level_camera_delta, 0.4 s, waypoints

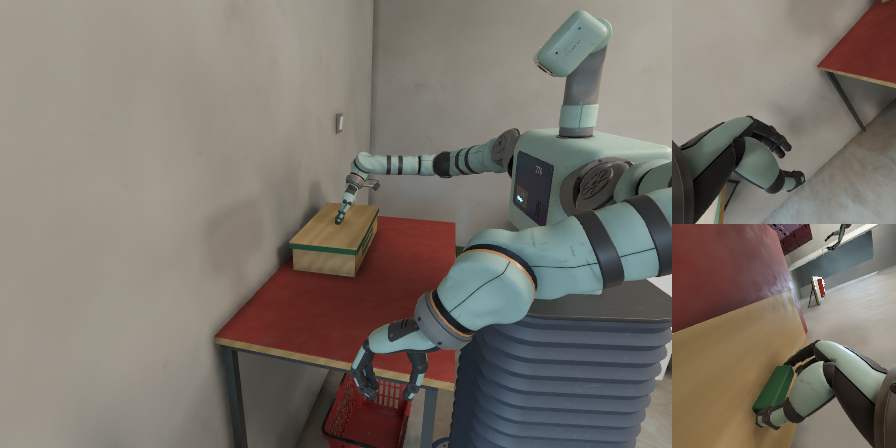R 19 442 1290, -37 92 10, -25 0 -97, 44, tips 11 2 105, 12 79 106, 6 38 53. L 66 354 377, 0 100 0, 96 0 -28, 30, tips 13 -18 105, 18 -60 105, 3 -60 105. Base. Camera 564, 0 34 94, 100 0 0

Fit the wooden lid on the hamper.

R500500500499500500514t501487498i500510498m500499504 L501500500500500500501t500500500i500500500m500500500 B500500500
